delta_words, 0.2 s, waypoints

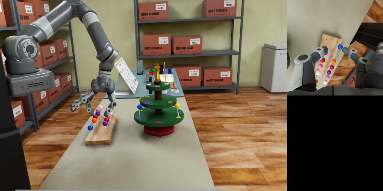R -232 409 1129, -21 97 -8, -93 -23 -28, 46, tips 0 -36 176, 30 124 157, 0 34 178, -30 125 157. Base. Camera 580, -1 28 96, 100 4 0

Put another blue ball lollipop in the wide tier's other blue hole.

R left 40 down 24 away 10 cw 4 tipleft 2 open 1t500500500i500500500m500500500r500500500 B500500500
